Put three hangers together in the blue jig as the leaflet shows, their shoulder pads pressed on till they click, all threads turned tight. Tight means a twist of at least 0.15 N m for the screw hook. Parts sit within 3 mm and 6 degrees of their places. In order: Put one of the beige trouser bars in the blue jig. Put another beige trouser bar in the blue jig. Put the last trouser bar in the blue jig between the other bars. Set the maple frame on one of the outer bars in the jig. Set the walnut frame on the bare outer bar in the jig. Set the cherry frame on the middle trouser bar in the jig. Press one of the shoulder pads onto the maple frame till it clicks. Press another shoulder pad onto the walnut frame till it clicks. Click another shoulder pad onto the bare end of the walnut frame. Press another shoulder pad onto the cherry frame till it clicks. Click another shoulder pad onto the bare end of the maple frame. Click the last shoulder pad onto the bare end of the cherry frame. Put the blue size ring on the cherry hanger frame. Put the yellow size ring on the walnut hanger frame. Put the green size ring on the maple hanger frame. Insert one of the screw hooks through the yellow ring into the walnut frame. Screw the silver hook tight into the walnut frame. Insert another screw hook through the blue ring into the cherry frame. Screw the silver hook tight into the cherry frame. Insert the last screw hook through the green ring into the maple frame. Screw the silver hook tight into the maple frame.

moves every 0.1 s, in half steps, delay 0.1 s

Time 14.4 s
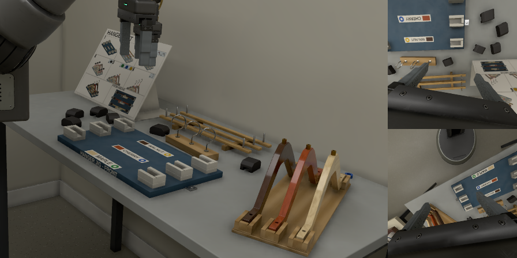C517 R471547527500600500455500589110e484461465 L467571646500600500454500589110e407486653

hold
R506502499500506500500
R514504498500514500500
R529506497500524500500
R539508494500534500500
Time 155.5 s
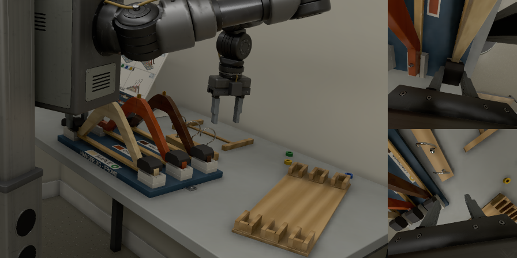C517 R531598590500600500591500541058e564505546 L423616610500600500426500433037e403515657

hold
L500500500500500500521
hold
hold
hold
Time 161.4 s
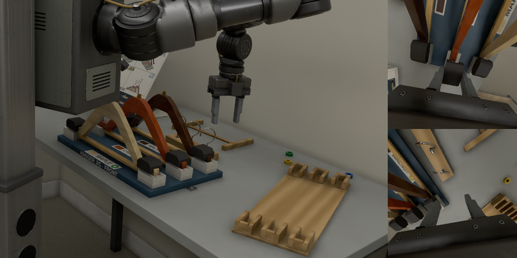C517 R531598590500600500591500541058e564505546 L438607625499600500428500431037e397507658

L505538493500504498500e519526497
L500520498e504516503
hold
hold
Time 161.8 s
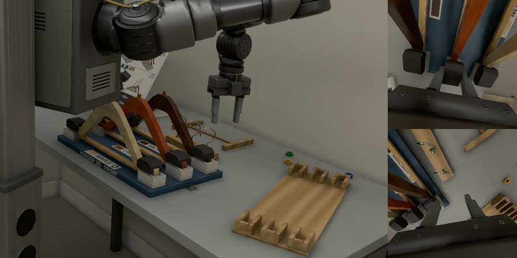C517 R531598590500600500591500541058e564505546 L439612624500600500426500432037e400510658

hold
L500504502
L502508502500502500500
L502508502
L502506500
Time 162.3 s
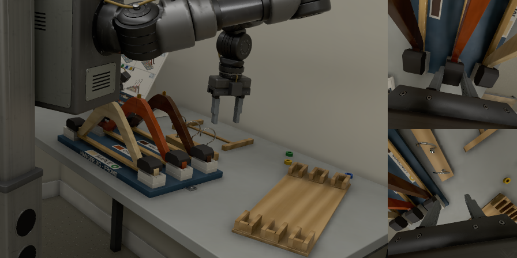C517 R531598590500600500591500541058e564505546 L439613625500600500426500433037e400512658

L500506500
L500508500
L498508500
L498512500
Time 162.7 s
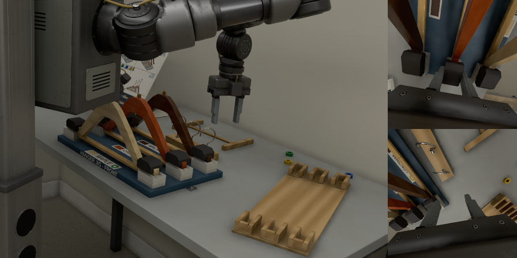C517 R531598590500600500591500541058e564505546 L439614625500600500426500433037e400512658

hold
hold
hold
hold
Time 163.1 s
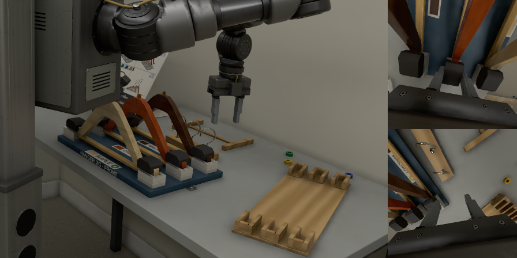C517 R531598591500600500591500541058e564505546 L439615625500600500426500433037e400514658

hold
L500500500
L500504500
L500508500
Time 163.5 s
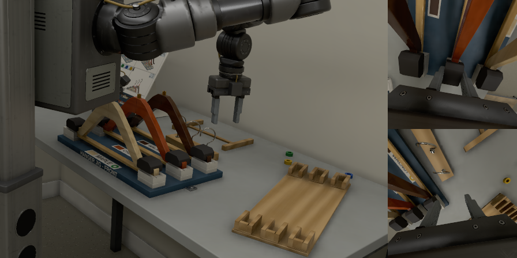C517 R531598590500600500591500541058e564505546 L439615625500600500426500433037e400513658

L500512500
L500514500
L500516500
L500520500
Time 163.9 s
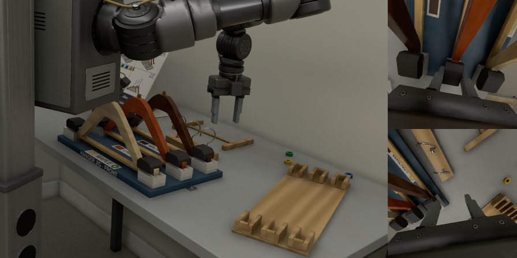C517 R531598590500600500591500541058e564505546 L439616625500600500426500433037e400515658

L500522500
L500522500
L500516500
L500506500
L500496500
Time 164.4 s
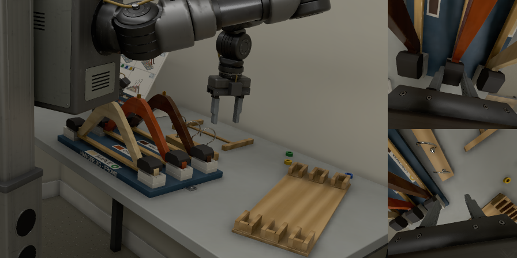C517 R531598590500600500591500541058e564505546 L439616625500600501426501433037e400515658

L500488500
L500484500
hold
hold
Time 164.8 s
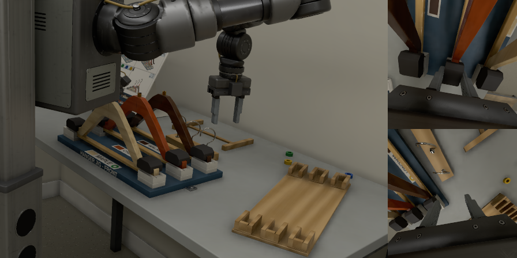C517 R531598590500600500591500541058e564505546 L439615625499600501426500433037e401514658

hold
L500498500
hold
L500504500
L500508500
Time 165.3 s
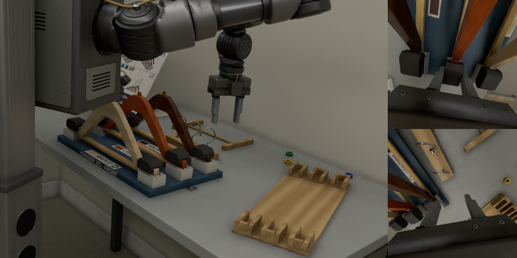C517 R531598590500600500591500541058e564505546 L439615625499600501426500433037e400513658

L500510500
L500508500
hold
hold
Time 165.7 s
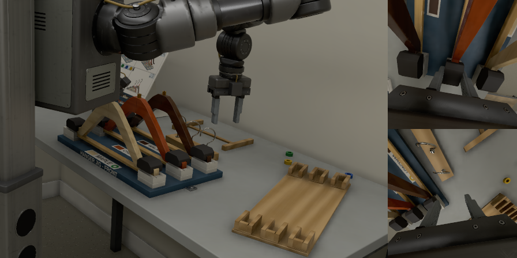C517 R531598590500600500591500541058e564505546 L439616625500600500426500433037e401515658

hold
R500500500500500500482 L500500500500500500521
hold
hold
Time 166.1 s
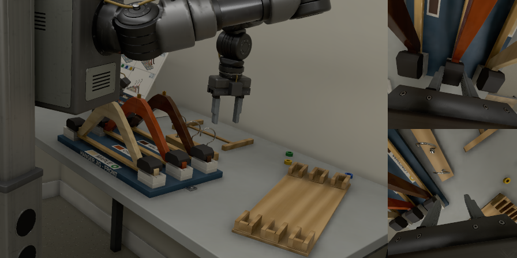C517 R531598590500600500591500541048e564505546 L439616625500600500426500433045e400515658

hold
R500500500 L500496500
R508502499502508500500 L500478500
R520504501504516501500 L500456500500498500500
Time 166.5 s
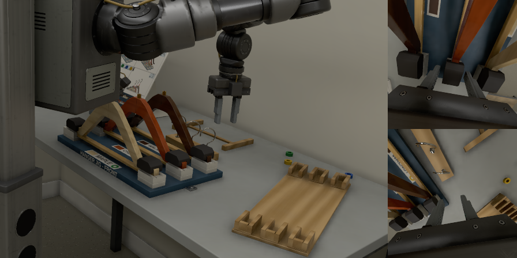C517 R531598590500600500591500541040e564505546 L439616625500600500426500433058e400515658

R538506500508528503500 L497438504500490500500
R550508502510536504500 L494434509500480500500
R561510502510540502500 L485432528500468500500e457442503
R564510504510542502500 L476434547500460500500
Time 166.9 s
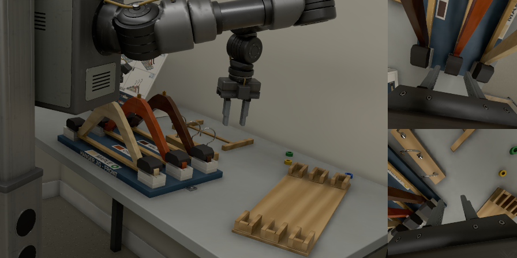C517 R538599591498600505597501523040e566508539 L439605626500600500432500427058e397507658

R564510504510542500500 L467440568500456500500
R562510506512542500500 L459448577500458500500
R562510504511540498500 L456452584500458500500
R564510504511542498500 L456456586500456500500
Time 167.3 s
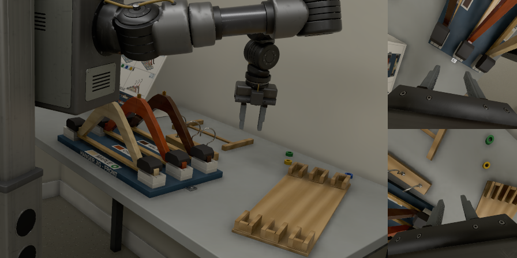C517 R551601592500599512600500496040e568513530 L432594639500600500454501411058e384498660

R566512503511542498500 L455460592500456502500
R566512503511542498500 L452464596500456502500
R566512503511542496500 L450464599500458500500
R564512504511542496500 L450466599500458500500
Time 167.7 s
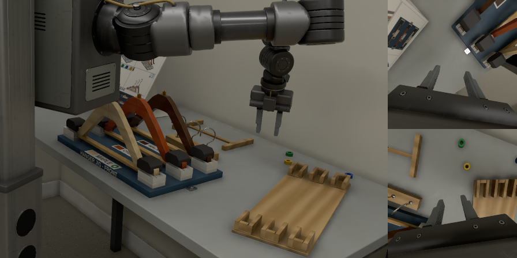C517 R565604592506598518594500466040e569518523 L423585658500600500485500401058e366494663

R564514502511542494500 L447466601500458500500e443488499
R566512503509542493500 L452468596500460500500e458486495
R569512501509542493500e501522492 L461472579502468500500e470486495
R569510501509542493500e503524494 L470480558502476500500e485486494
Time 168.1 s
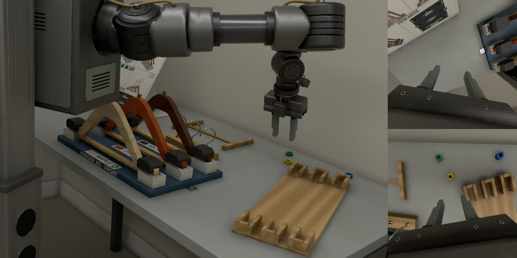C517 R576606593514597521583500444040e569520521 L414580674500600499508499400058e358492663

R569510499509542491500 L485490532e495488495
R569508501508542491500 L494496511500494500500
R569508499508542491500
R567508501506540491500
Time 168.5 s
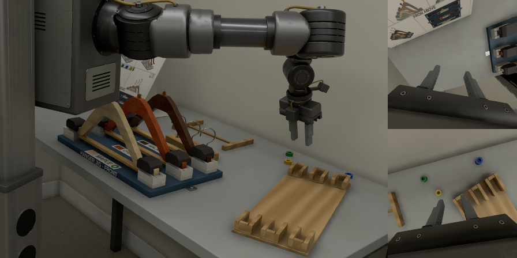C517 R589608593524595521564500423040e570523521 L412578680500600500517500401058e355490662

R567508499506542489500
R567506499506542489500 L500500500
R567508499506542489500
R565510498504542490500
